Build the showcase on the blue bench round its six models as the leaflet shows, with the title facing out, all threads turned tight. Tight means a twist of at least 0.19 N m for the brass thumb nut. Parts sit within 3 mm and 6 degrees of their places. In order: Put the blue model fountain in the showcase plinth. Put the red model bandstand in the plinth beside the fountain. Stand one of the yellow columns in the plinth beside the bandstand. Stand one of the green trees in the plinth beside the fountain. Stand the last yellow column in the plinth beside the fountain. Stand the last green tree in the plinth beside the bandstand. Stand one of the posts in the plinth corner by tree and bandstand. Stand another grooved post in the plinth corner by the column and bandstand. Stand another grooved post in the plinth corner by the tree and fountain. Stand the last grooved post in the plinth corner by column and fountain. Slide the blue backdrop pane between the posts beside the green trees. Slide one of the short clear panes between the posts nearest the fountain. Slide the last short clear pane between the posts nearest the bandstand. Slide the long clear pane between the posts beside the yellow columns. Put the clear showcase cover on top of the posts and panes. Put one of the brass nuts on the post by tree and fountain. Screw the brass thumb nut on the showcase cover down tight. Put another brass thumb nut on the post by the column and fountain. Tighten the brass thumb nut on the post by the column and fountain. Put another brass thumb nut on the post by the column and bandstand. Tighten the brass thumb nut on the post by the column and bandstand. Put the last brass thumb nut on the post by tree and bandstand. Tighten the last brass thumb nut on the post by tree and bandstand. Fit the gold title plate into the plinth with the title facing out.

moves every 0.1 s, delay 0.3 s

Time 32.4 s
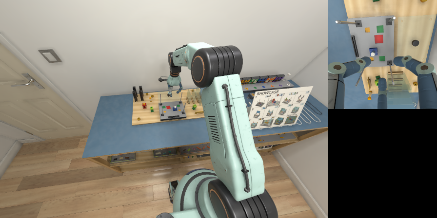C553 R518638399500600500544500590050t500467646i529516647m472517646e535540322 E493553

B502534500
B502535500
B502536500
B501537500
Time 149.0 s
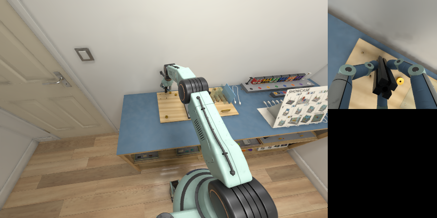C553 R507662439492594533599504513021t500483646i516509646m482510646e531577338 E493553

R501487500t500510495
R502473499
R507461496
R514456492499500500500
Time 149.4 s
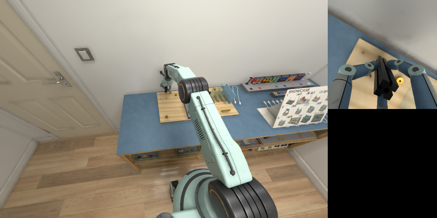C553 R507660439492594533599504513021t500484645i516509646m483510646e531575337 E493553

R523453487498500500500
R531456481498500499500t500511495i482491490m519492490
R540464476498500499500m520491489
R545472473497500499500t500512494i481490489m521491489
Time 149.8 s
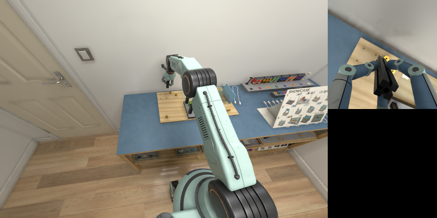C553 R513641436491594533599504513021t500484645i516509646m483510646e535560333 E493553

R549480472
R550486471497500500500
R551492470497499499500
R551496470497499499500
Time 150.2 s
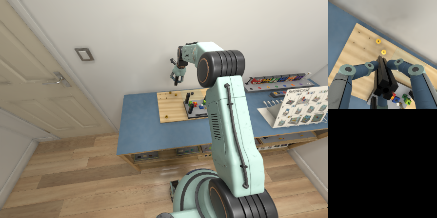C553 R532629424493595531599504513020t500484645i516509646m483510646e545541324 E493553

R552498469497500499500
R552499469497500499500i480491489
R552500469497500499500
R552500469497499499500
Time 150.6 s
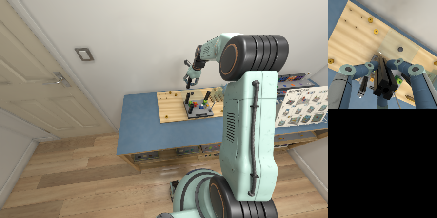C553 R554626411493596527599503514020t500484645i516508646m483510646e555530315 E493553

R552500470497499499500
R551500470497500499500
R546500473497500500500
R539501477
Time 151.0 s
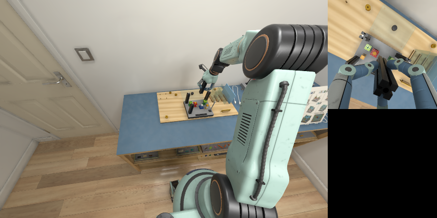C553 R577626397494597524599503515020t500484645i516509646m483510646e564524308 E493553

R526506484498500499500
R516510490i479492489
R507508496
hold
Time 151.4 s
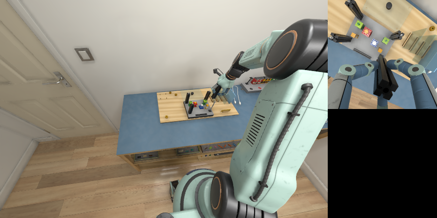C553 R594627387494598521599503515020t500484645i516509646m483510646e570523304 E493553

hold
hold
R500501500
R501503499499501499500
R502504499499501498500
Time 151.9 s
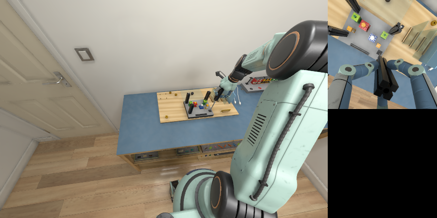C553 R595629386494598520599503515020t500484645i516509646m483510646e571523305 E493553

R501505500
R500505500
R500505500
R500505500
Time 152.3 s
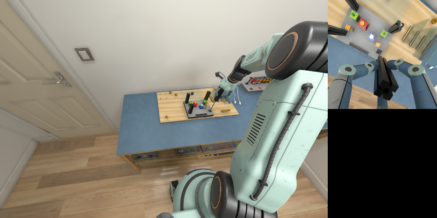C553 R596631386496598520599501514020t500484645i516509646m483510646e571524305 E493553

R500505500m521491488
R500504500
R500505500
R500504500
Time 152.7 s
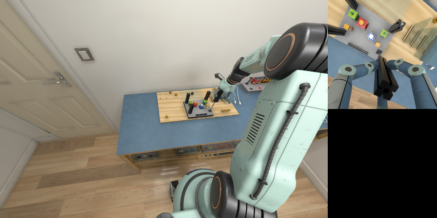C553 R596633386496598520599501514020t500484645i516509646m483510646e572525306 E493553

hold
hold
R500501500t500513494i481489489m519489489
R500507500
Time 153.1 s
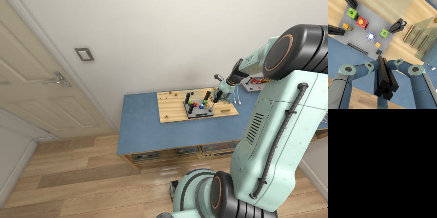C553 R596635386496598520599501514020t500484645i516509646m483510646e572525307 E493553

R500515500
R500523500
R499528500
R499532500
R500532500
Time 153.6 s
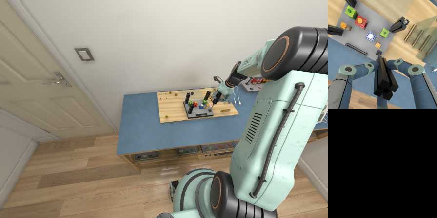C553 R596641386496598519599501514020t500484645i516508646m483509646e573528309 E493553

R500530500
R500525500
R500519499
R500513499
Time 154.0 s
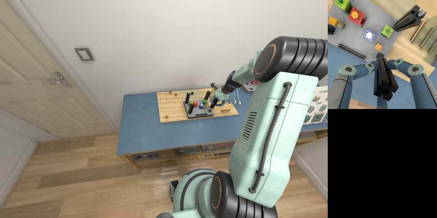C553 R596654386496598519599501514020t500484645i516508646m483509646e575534315 E493553

R500507500
hold
hold
hold
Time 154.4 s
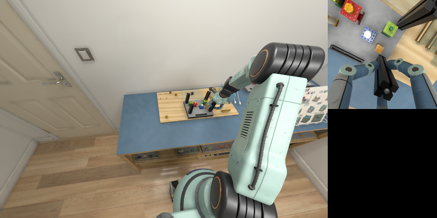C553 R596661386496598519599501514020t500484645i516508646m483509646e576537318 E493553

hold
R499501500
R499503500
R500505500
R500506500
R500505500
R500503500
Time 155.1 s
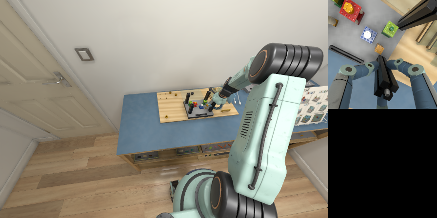C553 R596661386496598520599501514019t500484645i516508646m483509646e576538318 E493553

R500502500
hold
R500500500
hold
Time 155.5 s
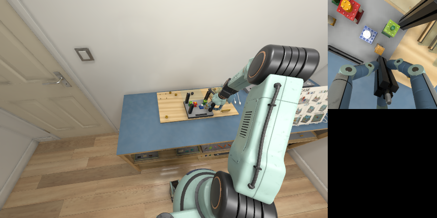C553 R596663386496598520599501514019t500484645i516508646m483509646e576539319 E493553

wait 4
Rt500509496i486493493m514493493
Rt500503499i496498498m504498498
Rt500499500i501501500m499501500
Rt500497500i503502500m497502500
Rt500494500i504502500m496502500
Rt500492500i505503500m495503500
Rt500493501m497502501
Rt500496501i502502501
R500498500
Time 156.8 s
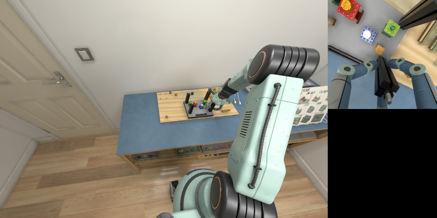C553 R596663386496598520599501514028t500480646i520510646m479511646e576539319 E493553

R500490500i500501500
R500481500
R500473500
R500469500
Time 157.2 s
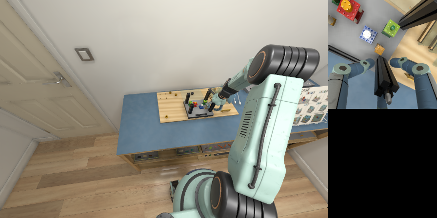C553 R596662386496598520599501514036t500474647i523513647m477513647e576538318 E493553

R500471500
R500477500
R500488500
R500496500
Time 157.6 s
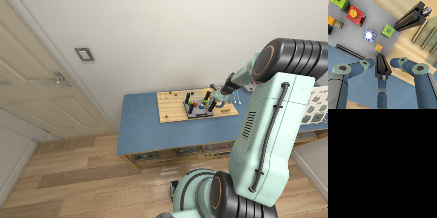C553 R596650386496598520599501514036t500474647i523513646m477513647e574531313 E493553

hold
hold
R499491502499497500500t500505500i496498500m505498500
R497482504498493499500
